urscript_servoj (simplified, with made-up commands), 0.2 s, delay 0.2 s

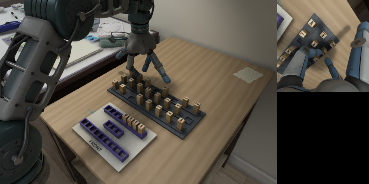R joints 25 -37 44 62 0 74 12, 694 33 70, 0 0 -100, 100 0 0, 21, tips 0 -20 157, 124 0 138, 0 21 157, -124 0 139. Torso joints 459. Base. Camera 236 -398 499, 54 53 -65, 68 -73 -3
servoj([0.4298, -0.6381, 0.7699, 1.0787, 0.0020, 1.2926, 0.2034])
rq_move(221)
set_thumb([0.000, -0.020, 0.157])
set_index([0.124, 0.000, 0.138])
set_middle([0.000, 0.021, 0.157])
set_ring([-0.124, 0.000, 0.139])
set_torso([0.459])
set_base([0.000, 0.000, 0.0000])

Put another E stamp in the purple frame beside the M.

servoj([0.4331, -0.6529, 0.7883, 1.1014, 0.0007, 1.2505, 0.2164])
set_thumb([0.000, -0.019, 0.157])
set_middle([0.000, 0.020, 0.157])
set_ring([-0.123, 0.000, 0.139])
set_base([0.000, 0.000, 0.0002])
